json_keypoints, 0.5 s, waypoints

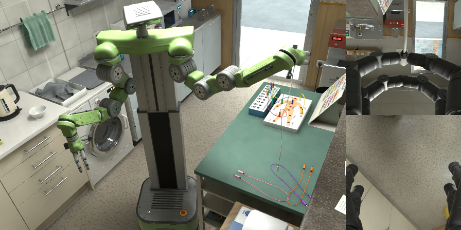R 397 -342 1014, -2 3 -100, 87 48 0, 126, tips 18 -74 147, 18 74 147, -18 74 147, -18 -74 147. L 219 731 1483, -84 39 -38, -42 -91 0, 6, tips 18 11 131, 18 -11 131, -18 -6 130, -18 5 129. Base. Camera 1537 365 2111, -81 -14 -57, -10 99 -9
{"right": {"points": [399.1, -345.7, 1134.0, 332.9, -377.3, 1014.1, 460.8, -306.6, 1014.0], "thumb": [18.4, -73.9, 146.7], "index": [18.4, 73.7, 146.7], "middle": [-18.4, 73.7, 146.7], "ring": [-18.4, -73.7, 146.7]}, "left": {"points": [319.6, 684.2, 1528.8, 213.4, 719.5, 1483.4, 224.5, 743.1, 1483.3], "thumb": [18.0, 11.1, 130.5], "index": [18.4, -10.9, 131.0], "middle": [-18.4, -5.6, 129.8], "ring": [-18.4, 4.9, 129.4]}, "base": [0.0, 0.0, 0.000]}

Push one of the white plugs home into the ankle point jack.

{"right": {"points": [398.9, -345.2, 1134.0, 332.8, -376.7, 1014.1, 460.6, -306.0, 1014.1], "thumb": [18.4, -73.8, 146.7], "index": [18.4, 73.6, 146.7], "middle": [-18.4, 73.6, 146.7], "ring": [-18.4, -73.6, 146.7]}, "left": {"points": [319.2, 684.7, 1527.1, 214.5, 723.3, 1481.9, 223.1, 741.4, 1482.0], "thumb": [18.0, 6.1, 127.5], "index": [17.4, -1.9, 126.0], "middle": [-18.4, 0.4, 125.8], "ring": [-18.4, -1.1, 126.4]}, "base": [-0.1, 0.0, 0.000]}
